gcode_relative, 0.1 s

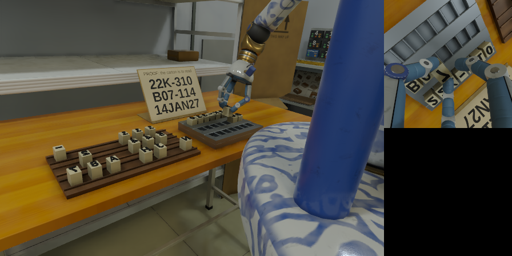R 520 154 90, -23 34 -91, 46 86 20, 28, tips 0 -23 146, 17 10 145, -20 12 147. Base. Camera -266 293 315, 93 -3 -37, -2 -100 5

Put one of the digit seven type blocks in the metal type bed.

G91 G1 X-0.5 Y0.2 Z-4.7 A0.0 B0.1 C0.3 S12.7
